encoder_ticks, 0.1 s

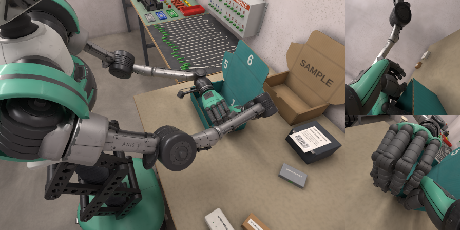R joints 55 12 -33 43 63 -89 -80, 548 -131 26, -9 -13 -99, -7 99 -12, 5, tips 15 38 123, 20 58 125, 4 57 123, -13 56 121, -27 58 109. L joints 39 4 -39 58 109 -64 -113, 487 -144 91, 19 -75 -64, 36 66 -66, 16, tips 12 -35 123, 21 -66 125, 4 -66 125, -13 -66 121, -27 -68 109. Torso joints 341. Base. Camera 189 -517 693, 20 62 -76, 94 -34 -4
2672,2182,1677,2543,2763,1031,1141,5,15,38,123,20,58,125,4,57,123,-13,56,121,-27,58,109,2495,2090,1602,2712,3287,1324,763,16,12,-35,123,21,-66,125,4,-66,125,-13,-66,121,-27,-68,109,341,0,0,2048

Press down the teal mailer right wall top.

2680,2179,1676,2521,2763,1032,1129,0,13,47,120,20,48,121,4,56,122,-12,56,121,-27,58,109,2494,2084,1607,2679,3292,1312,742,46,26,-5,126,21,-66,125,4,-65,126,-13,-66,121,-27,-68,109,341,0,0,2048
